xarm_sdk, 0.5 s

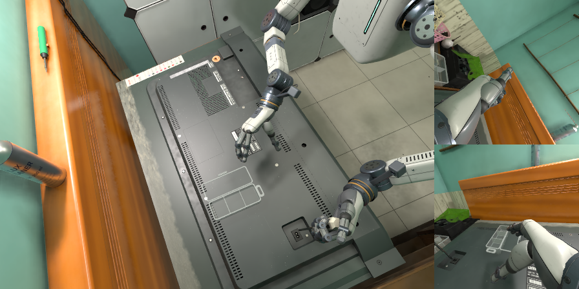R 484 190 178, 18 73 -66, 97 -3 23, 96, tips 15 -12 123, 21 106 124, 4 106 125, -13 107 122, -28 104 102. L 489 423 323, 91 -36 21, -37 -93 -1, 0, tips 66 -95 79, 22 -52 81, 5 -45 74, -12 -47 76, -31 -57 83. Camera 620 459 917, -3 -43 -90, -92 37 -15
right.set_servo_cartesian([483.8, 190.2, 177.5, 160.8, -45.8, 102.2])
right.set_gripper_position(850)
right.move_thumb(15.0, -12.0, 123.1)
right.move_index(21.1, 105.6, 124.2)
right.move_middle(3.9, 106.3, 125.3)
right.move_ring(-12.5, 106.7, 121.6)
right.move_little(-28.1, 104.4, 102.2)
left.set_servo_cartesian([489.2, 422.6, 323.2, -2.2, -78.1, 160.6])
left.set_gripper_position(0)
left.move_thumb(66.5, -94.8, 79.4)
left.move_index(22.3, -52.2, 80.8)
left.move_middle(5.0, -44.6, 74.3)
left.move_ring(-11.9, -46.6, 75.8)
left.move_little(-30.5, -57.5, 82.8)

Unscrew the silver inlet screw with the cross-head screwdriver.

left.set_servo_cartesian([490.6, 411.5, 323.7, -32.3, -79.0, 180.4])
left.move_thumb(64.6, -96.1, 80.1)
left.move_index(22.2, -50.6, 77.3)
left.move_middle(5.0, -44.6, 71.3)
left.move_ring(-11.9, -44.7, 71.7)
left.move_little(-29.6, -55.9, 81.1)
